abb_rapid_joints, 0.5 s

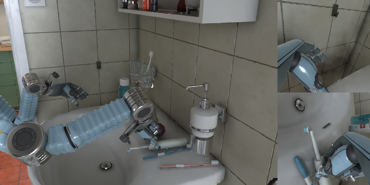R joints 72 54 -18 54 85 -83 -107, 737 -298 150, 59 -28 -76, 0 94 -34, 0, tips 18 71 128, 17 106 127, 6 63 80, -9 62 58, -22 62 51. L joints 39 8 -19 137 -40 -115 88, 554 157 175, 64 -34 -69, -41 -91 6, 108, tips 16 -23 126, 25 -155 127, 7 -155 127, -11 -156 122, -28 -156 103. Torso joints 215. Camera 426 -985 616, 33 88 -35, 94 -35 0
T_ROB_R: MoveAbsJ [72.1,53.8,-17.6,53.9,84.6,-82.7,-107.1], vmax, fine, tool0;
T_ROB_R: g_MoveTo 0.0;
T_ROB_R: Set_thumb [18.1,70.5,127.7];
T_ROB_R: Set_index [16.7,106.3,127.4];
T_ROB_R: Set_middle [6.1,62.8,80.0];
T_ROB_R: Set_ring [-9.3,61.7,58.4];
T_ROB_R: Set_little [-21.9,62.3,50.5];
T_ROB_L: MoveAbsJ [39.2,7.6,-18.7,137.1,-39.9,-115.3,87.8], vmax, fine, tool0;
T_ROB_L: g_MoveTo 108.0;
T_ROB_L: Set_thumb [16.1,-22.8,126.3];
T_ROB_L: Set_index [24.9,-155.3,127.3];
T_ROB_L: Set_middle [6.5,-155.1,127.3];
T_ROB_L: Set_ring [-11.4,-155.8,122.5];
T_ROB_L: Set_little [-28.0,-155.7,103.1];
Set_torso [214.6];

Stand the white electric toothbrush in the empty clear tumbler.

T_ROB_R: MoveAbsJ [70.0,58.8,-12.3,61.5,89.5,-87.1,-96.6], vmax, fine, tool0;
T_ROB_R: Set_thumb [17.3,82.5,124.0];
T_ROB_R: Set_index [19.2,90.3,123.9];
T_ROB_R: Set_middle [7.1,61.5,74.9];
T_ROB_R: Set_ring [-10.4,64.1,57.3];
T_ROB_R: Set_little [-21.2,62.2,50.7];
